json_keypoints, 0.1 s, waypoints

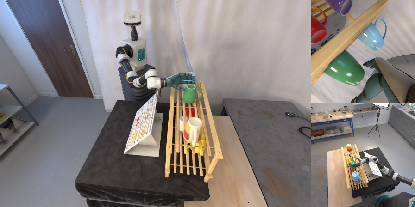R 762 -225 394, 99 11 11, -11 99 0, 96, tips 15 -15 121, 21 104 125, 4 109 124, -13 110 120, -28 106 101. Base. Camera 1139 -893 856, -55 55 -63, 72 69 -2
{"arm": {"points": [643.7, -238.4, 381.0, 768.7, -282.8, 394.0, 755.9, -167.5, 393.5], "thumb": [15.1, -14.6, 121.4], "index": [20.9, 104.4, 124.6], "middle": [3.9, 108.7, 124.0], "ring": [-12.7, 109.8, 120.5], "little": [-27.8, 105.7, 101.3]}, "base": [0.0, 0.0, 0.000]}

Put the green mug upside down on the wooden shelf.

{"arm": {"points": [605.7, -249.2, 440.3, 731.2, -292.4, 451.8, 717.2, -177.3, 452.1], "thumb": [15.1, -15.4, 121.2], "index": [21.3, 108.3, 123.4], "middle": [3.8, 108.8, 124.0], "little": [-28.4, 107.8, 99.9]}, "base": [-0.2, -0.4, 0.000]}
